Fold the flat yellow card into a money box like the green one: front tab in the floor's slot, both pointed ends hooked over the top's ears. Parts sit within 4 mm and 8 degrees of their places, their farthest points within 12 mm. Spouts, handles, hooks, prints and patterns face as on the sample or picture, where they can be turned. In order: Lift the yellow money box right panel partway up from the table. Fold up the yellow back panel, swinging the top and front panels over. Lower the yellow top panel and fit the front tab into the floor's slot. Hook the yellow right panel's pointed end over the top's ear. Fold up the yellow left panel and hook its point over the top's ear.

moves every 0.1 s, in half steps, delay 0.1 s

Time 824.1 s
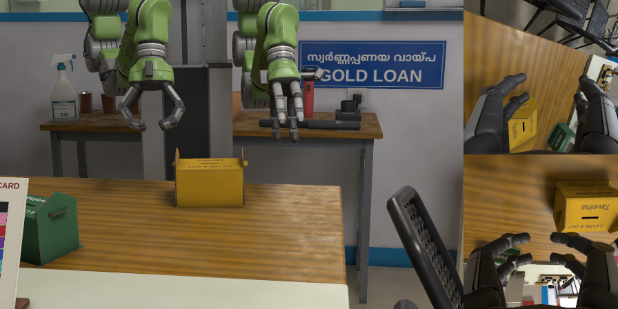C515 R457575585502593463600498501028t518478631i518522630m482522630r482479630e430558668 L527575583504584447502447416086t518571648i518469650m482473648r482569649e517569678

done
